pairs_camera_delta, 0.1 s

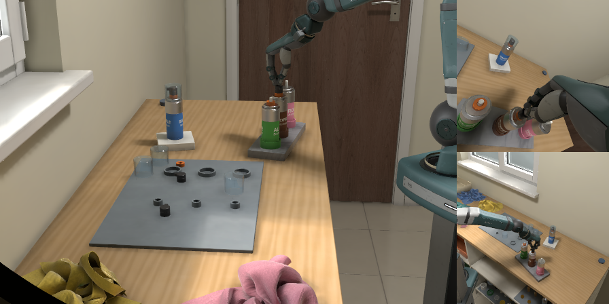R 136 -194 1721, 0 93 36, -76 -24 60, 0, tips 15 43 124, 23 52 125, 6 49 125. Base. Camera 1411, -1 -94 -35

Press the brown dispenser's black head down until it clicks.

position x=-1 y=+1 z=+1 rotation rx=-0.1 ry=+0.2 rz=-0.4 thumb thumb_x=+1 thumb_y=+6 thumb_z=-2 index index_x=-1 index_y=-2 index_z=-1 middle middle_x=+0 middle_y=-2 middle_z=-1 | base forward=+0 left=+0 turn_left=+0.0
